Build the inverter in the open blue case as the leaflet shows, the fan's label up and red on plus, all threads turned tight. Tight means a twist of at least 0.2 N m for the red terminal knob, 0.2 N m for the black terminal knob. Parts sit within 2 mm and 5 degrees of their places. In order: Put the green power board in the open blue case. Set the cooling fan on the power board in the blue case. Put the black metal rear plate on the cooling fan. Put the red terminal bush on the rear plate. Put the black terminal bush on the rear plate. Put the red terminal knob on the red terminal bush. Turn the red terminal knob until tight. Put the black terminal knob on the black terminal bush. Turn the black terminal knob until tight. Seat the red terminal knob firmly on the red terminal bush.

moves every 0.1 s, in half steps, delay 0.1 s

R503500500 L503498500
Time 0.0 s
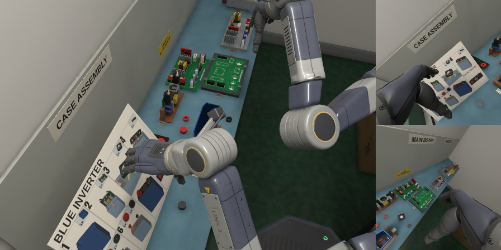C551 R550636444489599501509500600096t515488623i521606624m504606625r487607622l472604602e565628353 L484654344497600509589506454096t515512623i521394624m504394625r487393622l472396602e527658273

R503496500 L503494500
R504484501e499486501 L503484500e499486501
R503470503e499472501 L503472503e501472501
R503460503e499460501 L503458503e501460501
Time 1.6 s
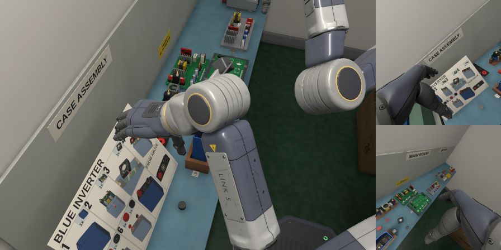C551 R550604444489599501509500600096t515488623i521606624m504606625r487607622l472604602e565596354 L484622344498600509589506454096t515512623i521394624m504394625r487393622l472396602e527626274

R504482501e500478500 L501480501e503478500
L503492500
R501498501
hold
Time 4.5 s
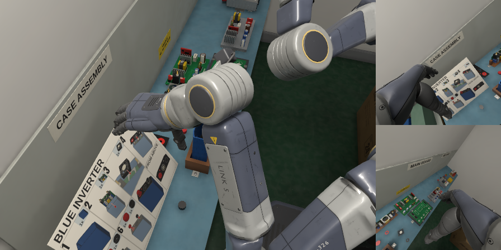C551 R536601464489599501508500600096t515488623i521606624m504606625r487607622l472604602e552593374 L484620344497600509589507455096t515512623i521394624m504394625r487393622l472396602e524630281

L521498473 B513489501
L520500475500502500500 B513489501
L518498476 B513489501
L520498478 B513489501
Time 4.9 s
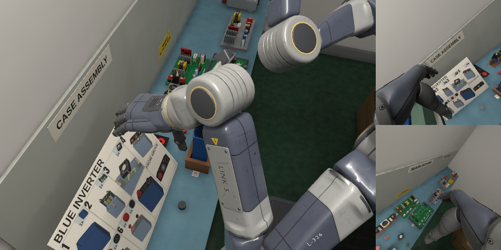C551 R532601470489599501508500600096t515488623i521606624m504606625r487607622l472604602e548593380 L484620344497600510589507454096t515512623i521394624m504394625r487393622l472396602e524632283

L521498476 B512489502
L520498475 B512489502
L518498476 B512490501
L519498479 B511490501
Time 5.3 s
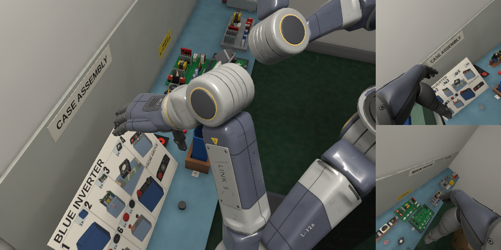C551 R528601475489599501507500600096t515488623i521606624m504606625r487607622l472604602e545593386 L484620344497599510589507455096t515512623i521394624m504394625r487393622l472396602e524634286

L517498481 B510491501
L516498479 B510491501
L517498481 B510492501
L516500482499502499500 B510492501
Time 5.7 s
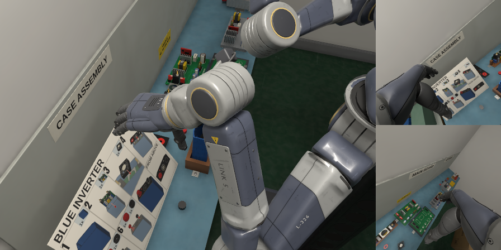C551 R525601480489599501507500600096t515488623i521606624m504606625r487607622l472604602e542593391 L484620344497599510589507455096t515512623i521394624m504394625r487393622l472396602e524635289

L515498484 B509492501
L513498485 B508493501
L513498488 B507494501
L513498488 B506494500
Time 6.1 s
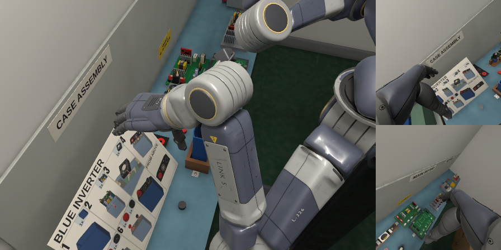C551 R521601485489599501507500600096t515488623i521606624m504606625r487607622l472604602e539593395 L484620344498600509589506454096t515512623i521394624m504394625r487393622l472396602e524636291

L511498488 B505495500
L508498491 B505496501
L508498494 B504497501
L507500495 B503497500
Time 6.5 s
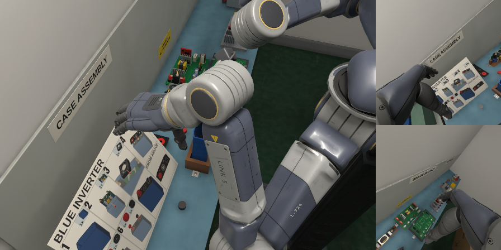C551 R520601487489599501506500600096t515488623i521606624m504606625r487607622l472604602e538593397 L484620344498600509589506454096t515512623i521394624m504394625r487393622l472396602e524637292

L505500497 B502498500
L507498498 B502499500
hold
hold
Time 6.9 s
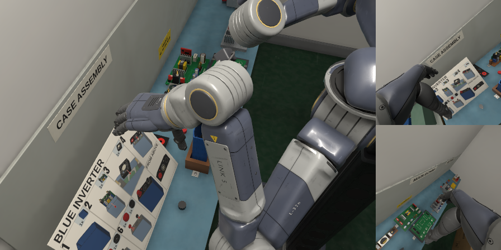C551 R519601488489599501506500600096t515488623i521606624m504606625r487607622l472604602e537593398 L484620344498600509589506454096t515512623i521394624m504394625r487393622l472396602e524637293

hold
Rm500499500
Ri498500500m500485500r500492501l500499501
Ri496500500m500453485r500462496l502480507
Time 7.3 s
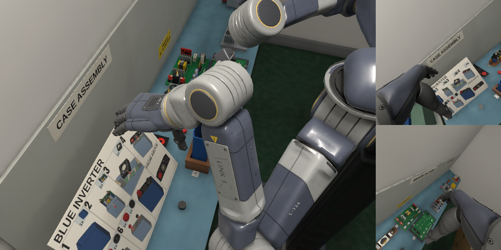C551 R519601488489599501506500600096t515488623i521606624m504605625r487606622l472604602e537593398 L484620344498600509589506454096t515512623i521394624m504394625r487393622l472396602e524637293

Ri495500500m501445465r502437471l505448498
Rm502458453r502446450l507438471
Ri498500500m502482464r502474451l505459452
Rr501495473l502486462
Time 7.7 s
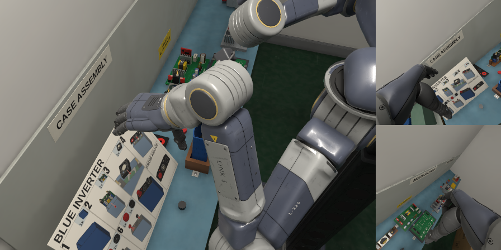C551 R519601488489599501507500600072t515488623i516604624m505546585r489541584l478543589e537593398 L484620344498600509589506454096t515512623i521394624m504394625r487393622l472396602e524637293

Rl500500482
Rr501500498
Rr500500498l501500498 Lm500501500
Li498500500m500515500r500508501l500501501
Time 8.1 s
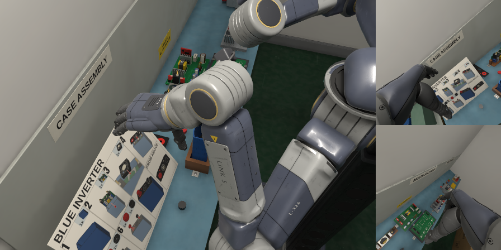C551 R519601488489599501507500600072t515488623i516605624m506543575r490540568l478539561e537593398 L484620344498600509589506454096t515512623i521394624m504394625r487393622l472396602e524637293

Rr500500499 Li496500500m500547485r500538496l502520507
Li495500500m501555465r502563471l505552498
Lm502542453r502554450l507562471
Li498500500m502518464r502527451l505541452
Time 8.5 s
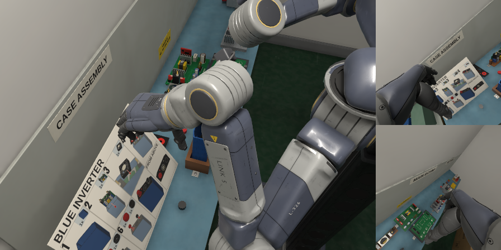C551 R519601488489599501507500600072t515488623i516605624m506543575r490540566l479538560e537593398 L484620344498600509589506454076t515512623i517395624m505447601r488447606l475434607e524637293

Lr501505473
Ll500500485
Lr500499497l501500498
R500510500500496503500t500508501i500492501 L504506514503500500500t500492501i500508501l501500497e505502497
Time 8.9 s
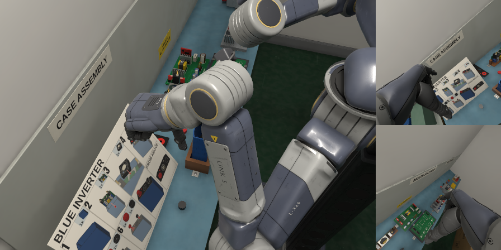C551 R519601488489599501507500600072t515488623i516605624m506543575r490540566l479538560e537593398 L484620344498600509589506454072t515512623i515395624m506457575r490460568l478461563e524637293

R496530496500488506500t500512501i500489501 L503522535505498497500t500488501i500511501e514504491
R491550495501478511500t500512501i500487501 L503538556510496495500t500487501i500513501e519506488
R487566494499472516500t500513500i500487500 L501550574514496494500t500487500i500513500l500500499e519510490
R484574491500470518500t500513500i500486500 L502558585517496493500t500487500i500514500e513526512
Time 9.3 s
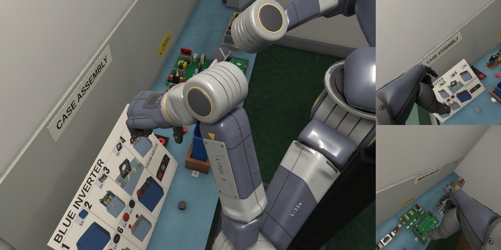C551 R517609487483599499495500600053t515500624i516592625m506543575r490540566l479538560e540597394 L484626353501599514590506456052t515499624i516408625m506457575r490459566l479461560e527638291

R482576490500470518500t500513500i500487500 L502560588518496492500t500487500i500513500e509544535
R484576491498468517500t500512500i500489500 L501560589518496492500t500488500i500511500e508552548
R484576491495468517500t500504500i500495500 L501560589517496493500t500493500m500500499r500500499e513552549
R483576493495468517500t500502500i500496500 L502560588518496495500t499500500i500502500r501500500e522558557
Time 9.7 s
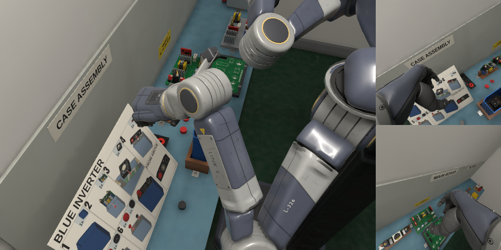C551 R512626484471595492471499596030t515515624i516576625m506543575r490540566l479538560e542602391 L484639373507596527591505460029t515484624i516424625m506457575r490459566l479461560e529648300

R483576493495468517500t500502500 L504560586518494495500t500498500i500501500e525556559
R483576493493470517500t500503500 L504562586517494493500t500495499i500506499
R481576491493470517500i500498500l500501499 L502560588517496493500t501483497i501517497m500500497r500500497l500500498
R480576493491468516500t500508499i500491499m500500498r500501498l500501498 L502560588517496493500t500497500i500503500m500500501r499500500l501500500
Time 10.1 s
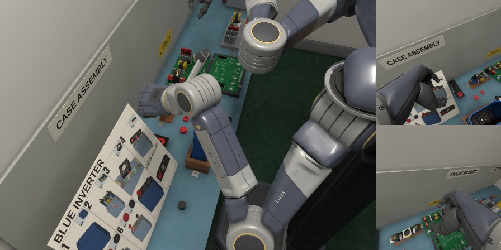C551 R507643482463591480450498587026t515518624i516574625m506543575r490540566l479539560e540609395 L484653392510591539593505464022t515480624i516429625m506457574r491459566l479461559e535659311

R480576493491468516500t500503500i500498500m500500499r500501500l500501500 L502562588518496495500t500503501i499494501l500500501
R480574493488468516500t499500500i500503500l500500501 L501562586518494495500
R481574491488468516500t500497500m500500501r500500501e482540556 L502562585518494495500r500500501e520518534
R480576493488468513500t500498500i499503500e485538559 L502560585518494495500t500502500
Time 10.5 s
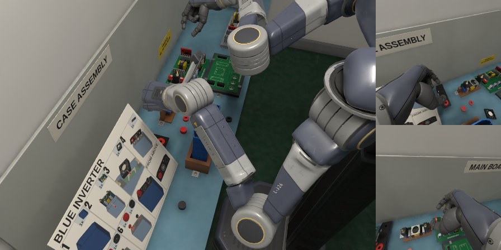C551 R502660479460584464431497572022t515521624i516573625m506543574r490541566l479539560e536619406 L485666412514585551594505467023t515479624i515427625m506457575r490460566l479461560e540665320

R480576493488468513500e489542560 L501560586518496495500
R478576491487468512500e494544561 L501562586518496495500
R478576491485470511500e498544562 L499562585517494496500
R480572493486470509500e502542561 L499558579517494496500
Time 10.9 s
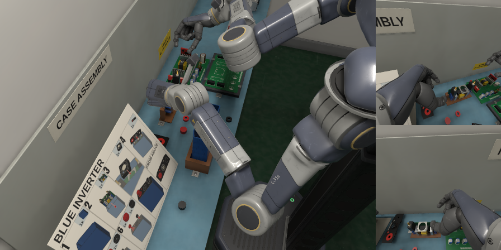C551 R497677477463576447415496553024t515519624i515574625m506543574r490540566l479539560e534628419 L485680431516577562595504470024t515481624i515426625m506457575r490460566l478461560e540666328

R483566493488472508500e506538556 L500552572517494496500
R485552492489478506500e506528548 L499540558514494496500
R490536494493486505500 L499528540510496498500
R494518498497492503500 L497514521506498500500
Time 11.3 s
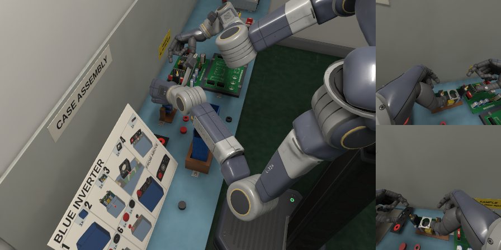C551 R494690475470569434407495537024t515519624i515574625m506543574r490540566l479539560e536635430 L485690447516570570596504474024t515481624i515426625m506457575r490460566l478461560e538666334

R500506497
hold
hold
hold
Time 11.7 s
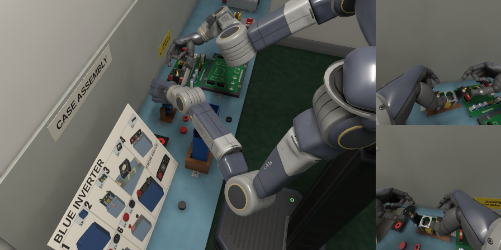C551 R493691475471568433406495535024t515519624i515574625m506543574r490540566l479539560e536635431 L485692448516569571597505474024t515481624i515426625m506457575r490460566l478461560e538666335

hold
hold
R501496499 L501498499
hold
hold
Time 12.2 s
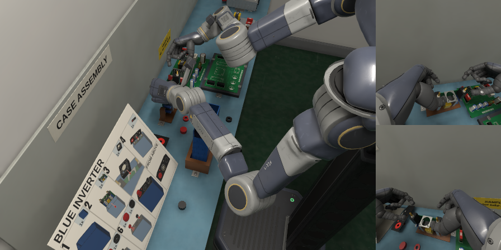C551 R493691475471568433406495535024t515519624i515574625m506543574r490540566l479539560e536635430 L485691448516569571597505474024t515481624i515426625m506457575r490460566l478461560e538666335

hold
R503500500e510514498
Re526540491 L501498499
Re542558489
Re549562490
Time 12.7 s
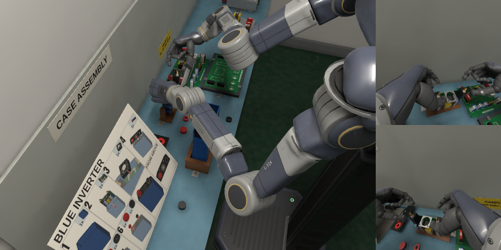C551 R493691475471568433406495535024t515519624i515574625m506543574r490540566l479539560e541643429 L485691448516569571597505474024t515481624i515426625m506457575r490460566l478461560e538666335

R501498499e552558496
Re554556503
Re556552507
Re557548511
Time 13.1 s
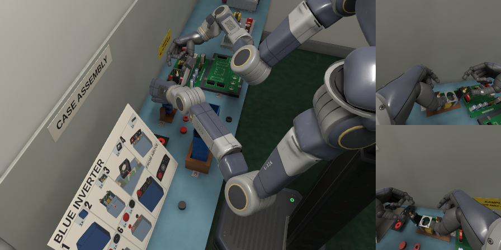C551 R493691475472568433406495535024t515519624i515574625m506543574r490540566l479539560e553655429 L485691448516569571597505474024t515481624i515426625m506457575r490460566l478461560e538666335

Re558544516
Re555538519
Re552534522
Re551530524
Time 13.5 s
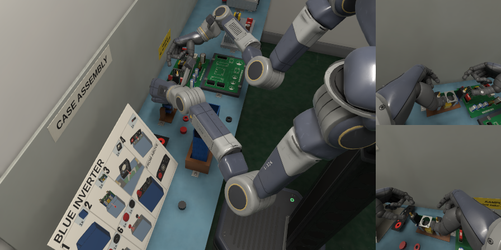C551 R493691475472568433406495534024t515519624i515574625m506543574r490540566l479539560e565664433 L485691448516569571597505474024t515481624i515426625m506457575r490460566l478461560e538666335

Re547524526
Re544518526
Re540516527
Re536514526
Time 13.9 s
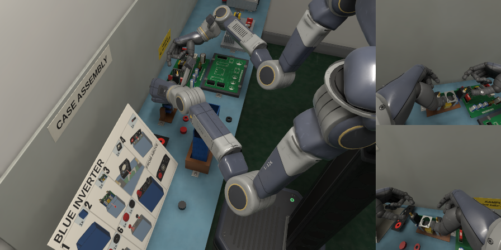C551 R493691475472568433406495535024t515519624i515574625m506543574r490540566l479539560e575668438 L485691448516569571597505474024t515481624i515426625m506457575r490460566l478461560e538666335

Re533510524
Re527506521
hold
hold
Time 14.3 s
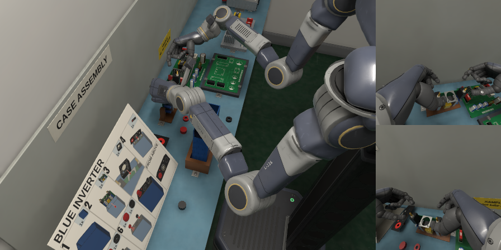C551 R493691475472568433406495535024t515519624i515574625m506543574r490540566l479539560e581670442 L485691448516569571597505474024t515481624i515426625m506457575r490460566l478461560e538666335

hold
R500516497 L501516499503500500500
R500534497 L501536499
R501542499 L501542499
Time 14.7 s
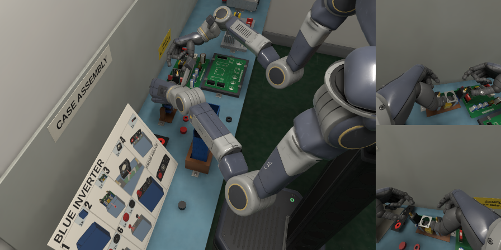C551 R493694474471568433406495535024t515519624i515574625m506543574r490540566l479539560e581670442 L485694448516568572597505474024t515481624i515426625m506457575r490460566l478461560e539666335

R500538500500502500500 L503538500
R501530499 L503530500
R503522497500500500500 L501522499
R503512497 L500512497
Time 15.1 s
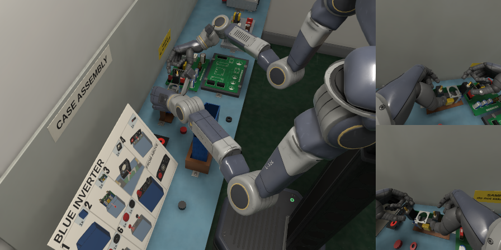C551 R493701474471568432407495535024t515519624i515574625m506543574r490540566l479539560e582670442 L485702449516568572597505474024t515481624i515426625m506457575r490460566l478461560e539666335

hold
hold
Rt500504500i500496500 Lt500495500i500504500
Rt500512500i500489500 Lt500488500i500512500
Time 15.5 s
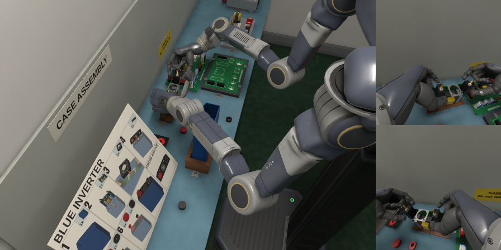C551 R493703474471568432407495535023t515520624i515574625m506543574r490540566l479539560e582670442 L485703449516568572597505474023t515480624i515426625m506457575r490460566l478461560e539666335

Rt500512500i500489500 Lt500488500
Rt500505500i500494500 Lt500499500i500502500
Rt500504499i501496499m500500499r500500499l500500499 Lt500494498i501506498m500500498r500500499l500500499
Rt501510497i502489497m500500497r500500497l500500497 Lt501488496i502512496m500500497r500500497l501500497
Rt502516495i503485495l501500497 Lt502483495i503516495m500500497
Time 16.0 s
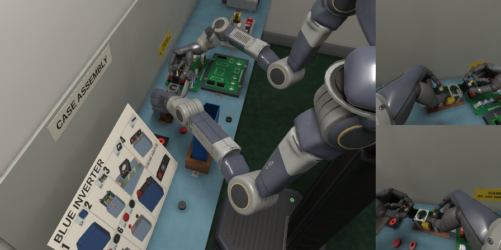C551 R493703474471568432406495535012t515528624i515566625m506543574r490540566l479539559e582670442 L485703448516568572597505474011t515472624i515435625m506457574r490460566l478461559e539666336

Rm500500497r500500497 Lm500500497r500500497l501499497
Rt501516495i502483495m500500497r500500497l501501498 Li502516495m500500497r500500497l501499497
Rm500500497l500500498 Lm500500497
Rm500500497r500500497l500500498 Lm500500497r500500497l500500498
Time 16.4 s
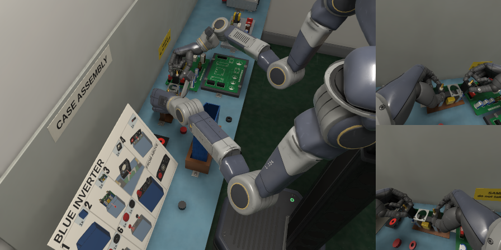C551 R493703474471568432406495535010t515529624i515565625m507543569r490540561l479540556e582670442 L485703449516568572597505474010t515471624i515435625m507457569r490460561l479460555e539666335

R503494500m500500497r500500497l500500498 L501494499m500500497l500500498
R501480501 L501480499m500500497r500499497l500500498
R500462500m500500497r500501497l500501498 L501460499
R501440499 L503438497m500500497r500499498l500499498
